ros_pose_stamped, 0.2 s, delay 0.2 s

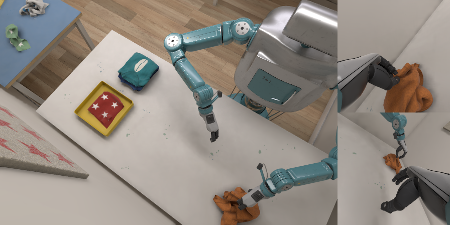R 446 -146 148, 6 7 -100, 65 75 9, 70, tips 16 4 124, 21 89 126, 4 90 125. L 645 135 103, 20 -5 -98, -92 32 -21, 0, tips 17 -42 121, 21 -57 124, 4 -58 124. Base. Camera 774 -122 1196, -27 -22 -94, -54 84 -5
right_pose: {position: {x: 0.4462, y: -0.1455, z: 0.1484}, orientation: {x: 0.350, y: 0.936, z: 0.043, w: 0.015}}
right_gripper: {position: 0.0700}
right_thumb: {thumb_x: 0.0155, thumb_y: 0.0044, thumb_z: 0.1239}
right_index: {index_x: 0.0210, index_y: 0.0892, index_z: 0.1255}
right_middle: {middle_x: 0.0041, middle_y: 0.0896, middle_z: 0.1252}
left_pose: {position: {x: 0.6450, y: 0.1353, z: 0.1033}, orientation: {x: -0.577, y: 0.810, z: -0.079, w: 0.070}}
left_gripper: {position: 0.0003}
left_thumb: {thumb_x: 0.0168, thumb_y: -0.0423, thumb_z: 0.1213}
left_index: {index_x: 0.0212, index_y: -0.0575, index_z: 0.1242}
left_middle: {middle_x: 0.0038, middle_y: -0.0577, middle_z: 0.1236}
base: {forward: 0.0000, left: 0.0000, turn_left: 0.000}

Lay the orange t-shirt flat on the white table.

right_gripper: {position: 0.0702}
right_thumb: {thumb_x: 0.0155, thumb_y: 0.0041, thumb_z: 0.1239}
right_index: {index_x: 0.0211, index_y: 0.0897, index_z: 0.1252}
right_middle: {middle_x: 0.0040, middle_y: 0.0897, middle_z: 0.1251}
left_pose: {position: {x: 0.6397, y: 0.1336, z: 0.1303}, orientation: {x: -0.564, y: 0.814, z: -0.101, w: 0.089}}
left_gripper: {position: 0.0000}
left_thumb: {thumb_x: 0.0174, thumb_y: -0.0517, thumb_z: 0.1176}
left_index: {index_x: 0.0205, index_y: -0.0480, index_z: 0.1204}
left_middle: {middle_x: 0.0040, middle_y: -0.0556, middle_z: 0.1225}
